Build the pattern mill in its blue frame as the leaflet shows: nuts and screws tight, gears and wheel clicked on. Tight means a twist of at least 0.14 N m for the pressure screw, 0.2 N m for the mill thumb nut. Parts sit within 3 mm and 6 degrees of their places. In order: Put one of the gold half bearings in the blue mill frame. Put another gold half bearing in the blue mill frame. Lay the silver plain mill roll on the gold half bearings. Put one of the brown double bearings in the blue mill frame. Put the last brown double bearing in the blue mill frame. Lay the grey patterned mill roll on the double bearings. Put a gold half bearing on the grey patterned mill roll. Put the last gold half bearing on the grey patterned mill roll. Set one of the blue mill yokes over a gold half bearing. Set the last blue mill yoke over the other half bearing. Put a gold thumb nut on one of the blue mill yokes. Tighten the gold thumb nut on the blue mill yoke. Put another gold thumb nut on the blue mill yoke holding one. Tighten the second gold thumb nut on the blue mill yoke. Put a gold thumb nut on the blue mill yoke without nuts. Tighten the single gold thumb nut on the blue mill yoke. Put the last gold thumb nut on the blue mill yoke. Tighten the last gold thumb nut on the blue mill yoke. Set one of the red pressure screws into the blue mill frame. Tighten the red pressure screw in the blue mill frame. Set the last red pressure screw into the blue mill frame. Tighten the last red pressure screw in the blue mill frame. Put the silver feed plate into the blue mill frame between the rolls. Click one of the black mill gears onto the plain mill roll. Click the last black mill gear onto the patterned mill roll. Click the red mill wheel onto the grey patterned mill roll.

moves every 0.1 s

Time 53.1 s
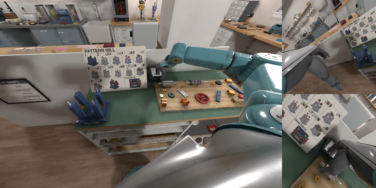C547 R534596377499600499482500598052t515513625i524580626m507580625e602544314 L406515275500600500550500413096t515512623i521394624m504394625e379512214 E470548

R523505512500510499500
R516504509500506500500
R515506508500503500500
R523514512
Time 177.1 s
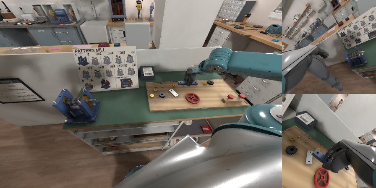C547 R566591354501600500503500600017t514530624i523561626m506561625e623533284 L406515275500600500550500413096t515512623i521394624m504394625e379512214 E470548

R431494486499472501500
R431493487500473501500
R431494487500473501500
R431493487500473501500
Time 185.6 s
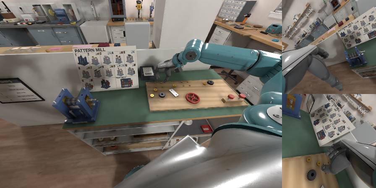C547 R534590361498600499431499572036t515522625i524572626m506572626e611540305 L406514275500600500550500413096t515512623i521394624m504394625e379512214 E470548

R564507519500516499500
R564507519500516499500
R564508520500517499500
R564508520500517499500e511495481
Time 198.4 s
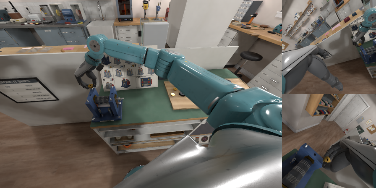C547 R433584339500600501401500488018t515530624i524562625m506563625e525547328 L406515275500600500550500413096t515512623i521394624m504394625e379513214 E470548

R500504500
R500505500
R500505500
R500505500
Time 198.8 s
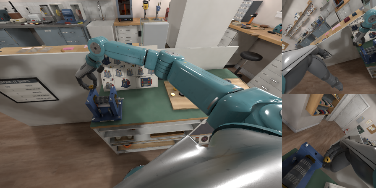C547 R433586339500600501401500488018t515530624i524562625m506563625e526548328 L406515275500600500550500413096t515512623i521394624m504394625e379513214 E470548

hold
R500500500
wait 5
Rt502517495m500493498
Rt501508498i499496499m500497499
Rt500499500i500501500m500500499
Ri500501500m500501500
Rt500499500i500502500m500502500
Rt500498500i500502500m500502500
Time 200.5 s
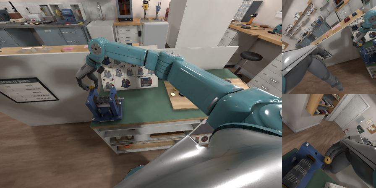C547 R433586339500600501401500488030t515524624i524569626m506569625e526548328 L406515275500600500550500413096t515512623i521394624m504394625e379513214 E470548

hold
R495500492
R489500481i499500500
R501500479
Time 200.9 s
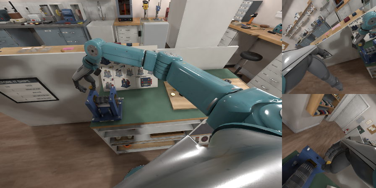C547 R431586334500600501401500488031t515524624i524569626m506569625e524548327 L406515275500600500550500413096t515512623i521394624m504394625e379513214 E470548

R523500488
R525501506499500500500
R507501524
R495500535
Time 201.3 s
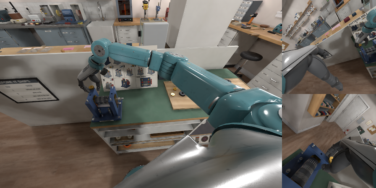C547 R436586337500600500401500487034t515524624i523569626m508576627e530549329 L406515275500600500550500413096t515512623i521394624m504394625e379513214 E470548

R498501542
R492501527m499493498
R478501505i499493499m500498500
R475499477
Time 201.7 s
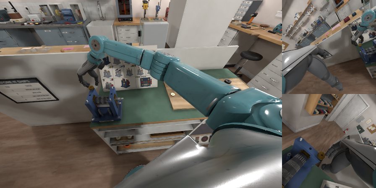C548 R430586344500600499401500487030t515524624i524569626m506569625e521548326 L406515275500600500550500413096t515512623i521394624m504394625e378513213 E470548

R490500459i500499500e504501502
R514500464500500500500e526502511
R530499475t508508500
R525500502t504506500
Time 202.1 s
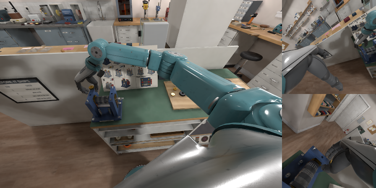C547 R437586332500600500401500487030t515524624i524569626m507569626e529548329 L406515275500600500550500413096t515512623i521394624m504394625e379512214 E470548

R506501523t501502500
R496501535
R499501542
R492501527m499494498
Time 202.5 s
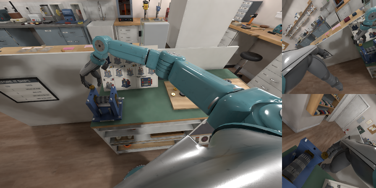C547 R436586345500600499401500487032t516525625i524573626m507570626e527548328 L406515275500600500550500413096t515512623i521394624m504394625e379512214 E470548

R478501505t499499500
R476499477m500500499
R491499459m500501500e505501502
R514500463e527504510
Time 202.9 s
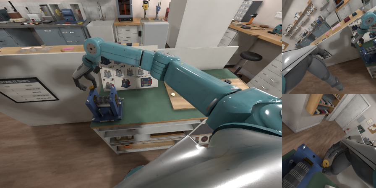C548 R431587335501600500401501487038t508516625i524569626m507569625e522548326 L406515275500600500550500413096t515512623i521394624m504394625e379513213 E470548

R530500475t509508500e537504513
R525501502
R506501523t501502500
R496501535
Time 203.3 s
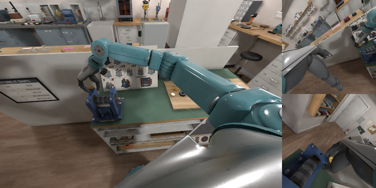C547 R436586337500600500401500487033t515525625i524569626m508575626e530549329 L406515275500600500550500413096t515512623i521394624m504394625e379513214 E470548

R499501541m499496499
R493502527m499494499
R478502506m500498500
R476500478
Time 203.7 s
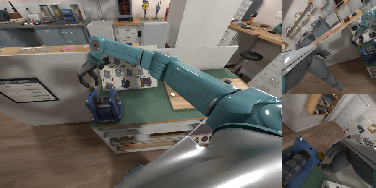C548 R430587343500600499401500487030t515525625i524569626m507569625e521547326 L406515275500600500550500413096t515512623i521394624m504394625e378513213 E470548

R491499459
R515500463e527503511
R530499475t510508500e537503513
R525500502e526501509
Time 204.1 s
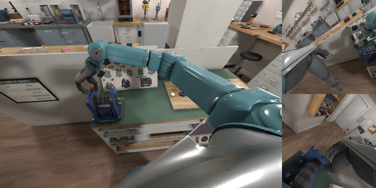C547 R437587332500600500401500487030t515524625i524569626m507569625e529548329 L406515275500600500550500413096t515512623i521394624m504394625e379513214 E470548

R506501523t501501500
R496501535
R499501542
R493502527m498494498
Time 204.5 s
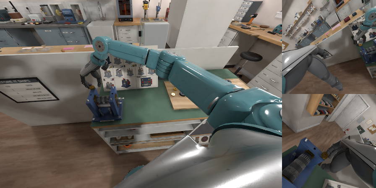C547 R436587345500600499401500487032t516525625i524573626m507569626e527548328 L406515275500600500550500413096t515512623i521394624m504394625e379513214 E470548

R478501505m499499500
R476500477
R491499459
R515500463e527503511
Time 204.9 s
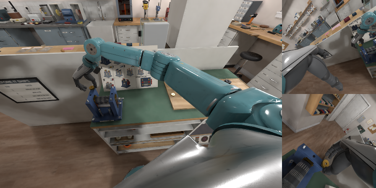C548 R430587335501600500401501487038t509516625i524569626m506569626e522548326 L406515275500600500550500413096t515512623i521394624m504394625e379513213 E470548

R530500475t509508500e537503513
R525500502t504506499e526501509
R507501523t501502500
R497501535t499500500
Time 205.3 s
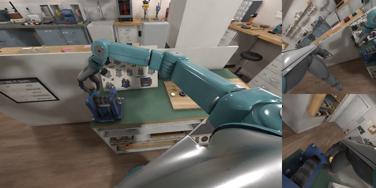C547 R436587337500600500401500487032t516525625i524569626m507575627e530548329 L406515275500600500550500413096t515512623i521394624m504394625e379513214 E470548

R499501542
R492502527m500493498
R478501505m500498499
R476499478
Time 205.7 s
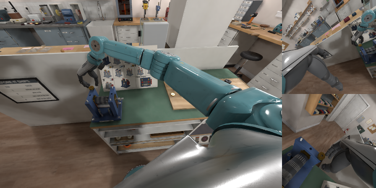C548 R430587343500600499401500487030t515524625i524569626m506568625e521547326 L406515275500600500550500413096t515512623i521394624m504394625e378513213 E470548

R491499460m500501500
R515501463e527503511
R530500474t510508500e537502513
R525500502t505506499
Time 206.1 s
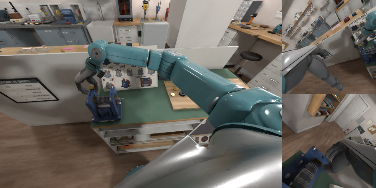C547 R437587332500600500401500487030t515524625i524569626m506569625e529548329 L406515275500600500550500413096t515512623i521394624m504394625e379513214 E470548

R507501523t501502500
R497502535
R499501542t499499500
R492501527m499493499
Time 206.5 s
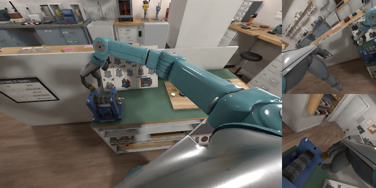C547 R436587345500600499401500487033t515525625i524573626m506570625e527548328 L406515275500600500550500413096t515512623i521394624m504394625e379513214 E470548

R478501505m500498500
R476500478
R491499459m500501500
R515500463e527502512
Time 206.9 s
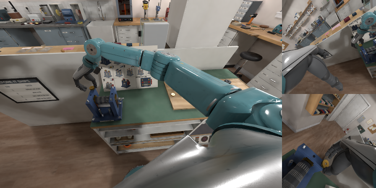C548 R430587335501600500401501487038t508516625i524569626m506569625e522547326 L406515275500600500550500413096t515512623i521394624m504394625e379513213 E470548

R530500475t510508500
R525500502
R507500523t501502500
R497501535
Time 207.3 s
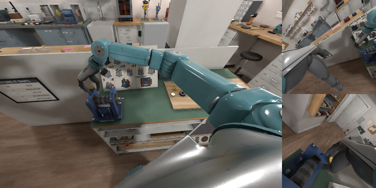C547 R436587337500600500401500487033t516525625i524569626m508575627e530548330 L406515275500600500550500413096t515512623i521394624m504394625e379513214 E470548

R499501542t499500500m499496499
R492501527m499493498
R478501506
R481499486m499500500
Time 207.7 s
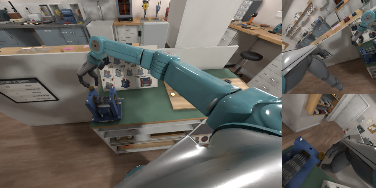C548 R430587344500600499401500487029t515525624i524569626m506568625e521547326 L406515275500600500550500413096t515512623i521394624m504394625e378512213 E470548

R501499478m500501501
R513501484
R509501491e511499505
hold
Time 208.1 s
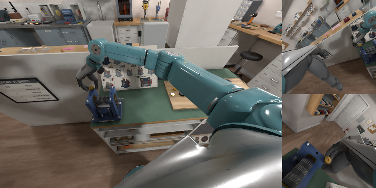C548 R433587338500600500401500487030t515524625i524569626m506569626e525547328 L406515275500600500550500413096t515512623i521394624m504394625e378512213 E470548

hold
hold
hold
hold
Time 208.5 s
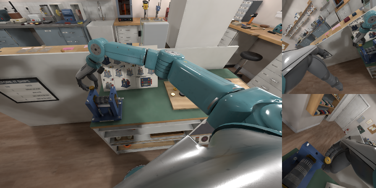C547 R433587338500600500401500487030t515524625i524569626m506569626e526547328 L406515275500600500550500413096t515512623i521394624m504394625e379512214 E470548

Rt500502500i500498500m500498500
Rt500506500i500494500m500494500
Ri500494500
Rt500505500i500494500m500494500
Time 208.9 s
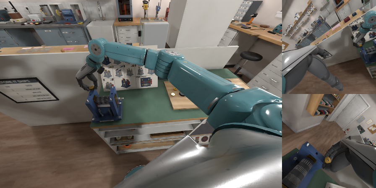C547 R433587338500600500401500487022t515528625i524563626m506565626e526547328 L406515275500600500550500413096t515512623i521394624m504394625e379512214 E470548

Rt500500499i500494500
Rt500504499i500498499m500497499
Rt502517495i499493497m500492496
Rt503529490i498489495m499487494
Rt504533486i497486494m499485492
Rt503532487
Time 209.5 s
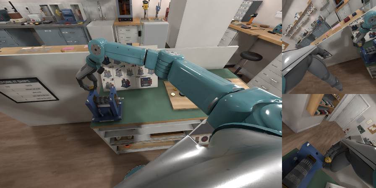C547 R433587338500600500401500487016t516530624i523560625m506563625e526547328 L406515275500600500550500413096t515512623i521394624m504394625e379512214 E470548

Ri498486495m499484492
hold
Rm500484493
hold
R500499501500501500500
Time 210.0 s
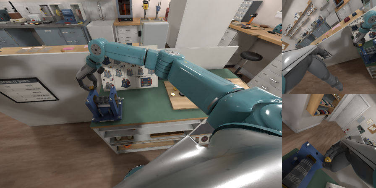C547 R433587338500600500401500488016t516530624i525559625m507563625e526547328 L406515275500600500550500413096t515512623i521394624m504394625e379512214 E470548

R500499501500506500500
R499500500500512500500
R500499500500515500500
R500499500500515500500
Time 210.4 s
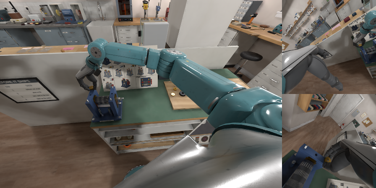C547 R433587338500600500400500504016t514530624i525559625m507563626e527546328 L406515275500600500550500413096t515512623i521394624m504394625e379512214 E470548

R499500500500514500500
R499499500500514500500
R500499500500515500500
R500500500500515500500
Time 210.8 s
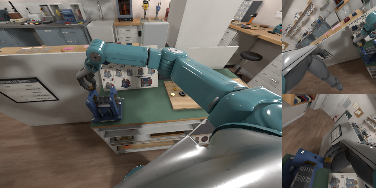C547 R433587338500600499403500525016t512530624i525558624m507564626e529545329 L406515275500600500550500413096t515512623i521394624m504394625e379512214 E470548

R500499501500515500500
R500499501500514500500t508531487i497489496m498482491
R500500501500515500500
R500500502500514499500e496494499
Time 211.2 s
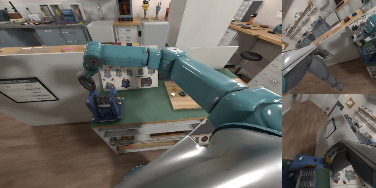C547 R433587338500600499410500544016t510531624i524557624m508565626e528545329 L406515275500600500550500413096t515512623i521394624m504394625e379513214 E470548

R500500502500510499500t511531487i497490496m498479490
R500500502501507499500
R500500501500500500500
Rt513532487
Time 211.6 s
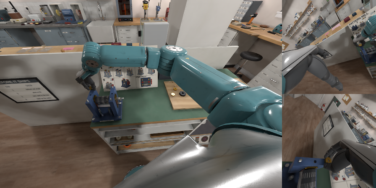C547 R433587338500600500412500548016t510531624i524557624m509565626e527543329 L406515275500600500550500413096t515512623i521394624m504394625e379512214 E470548

hold
hold
hold
Rt511529488i498491496m497481491
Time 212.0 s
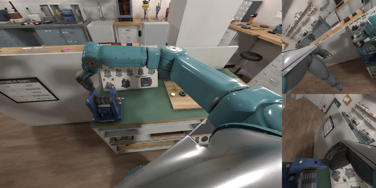C547 R432587337499600499412499548000t524547619i523553623m508562625e528544329 L406515275500600500550500413096t515512623i521394624m504394625e379512214 E470548

Rt495505498i500499499m498493497
Rt489481506i501503501m501504501
Rt489480506i501503501m501506501
Rt489480505i501503500m501505501
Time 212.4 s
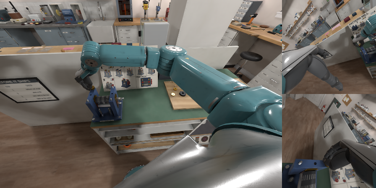C547 R432586337499600499412499548007t522540621i524558624m509565626e527543329 L406515275500600500550500413096t515512623i521394624m504394625e379513214 E470548

Rt489484503i500503500m500504500
Rt490489501i500504500m500505500
Rt495490500i500510501m499506500
R500501499t500494501i500511501m499503500
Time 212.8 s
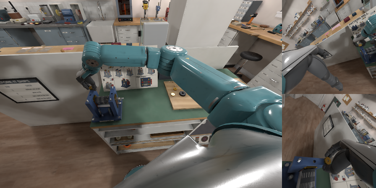C547 R433587338500600499412500548032t512522624i524566625m508572626e528544329 L406515275500600500550500413096t515512623i521394624m504394625e379513214 E470548

Rt502498501m498501500
Rt503501500i500503500
Rm499499500
Ri500499500
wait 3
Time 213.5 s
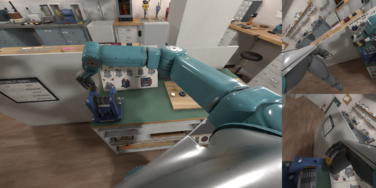C547 R433587338500600499412500548034t515522624i524571625m506571626e527544329 L406515275500600500550500413096t515512623i521394624m504394625e379512214 E470548

R500489500t500499500i500502500m500501499
R504479501
R520474506m500501500
R539477511
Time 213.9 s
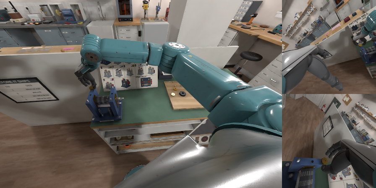C547 R436580339500600499412500548036t515522624i524573625m506572625e531541330 L406515275500600500550500413096t515512623i521394624m504394625e379512214 E470548

R556486516500502500500e553494511
R564497519500504500500e561498508
R567503519499506500500e563502503
R568505519499506499500e564503497
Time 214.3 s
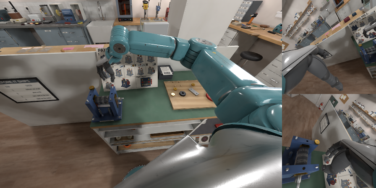C547 R461577346499600500415499552036t515522624i524573625m506572625e555539333 L406515275500600500550500413096t515512623i521394624m504394625e379512214 E470548

R568506519500506499500
R568508519500506499500
R568509519499506499500
R567511519499506499500
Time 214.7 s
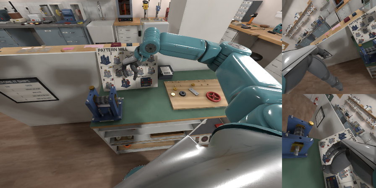C547 R489580354500600500420500560036t515522624i524573625m506572625e581541327 L406515275500600500550500413096t515512623i521394624m504394625e379512214 E470548

R566512519500506500500
R566512519500506500500
R567512519500506499500
R567512519500506499500
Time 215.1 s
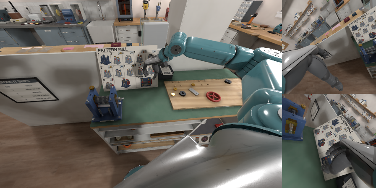C547 R517585362500600500425500566036t515522624i524573625m506572625e601541315 L406515275500600500550500413096t515512623i521394624m504394625e379512214 E470548

R566512519500506500500
R566512519500506500500
R566512519500506499500
R566512519500506499500
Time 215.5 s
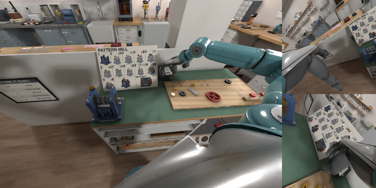C547 R545590370500600500431500572036t515522624i524573625m506572625e613539302 L406515275500600500550500413096t515512623i521394624m504394625e379512214 E470548

R566512519500506500500
R567512519500506500500
R566512519500506499500
R565512518500506499500
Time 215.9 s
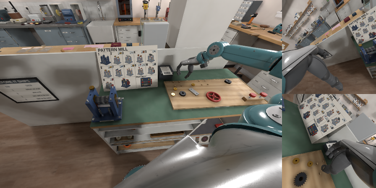C547 R573595378500600500438500578036t515522624i524573625m506572625e618536295 L406515275500600500550500413096t515512623i521394624m504394625e379512214 E470548

R557511516500505500500
R550512514500504500500
R545521513
R542531512
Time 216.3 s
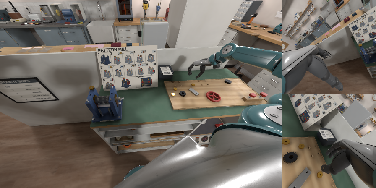C547 R595601384499600499442500582036t515522624i524573625m506572625e617538297 L406515275500600500550500413096t515512623i521394624m504394625e379512214 E470548

R530532509501500499500
R515527505
R505519501
R502513500
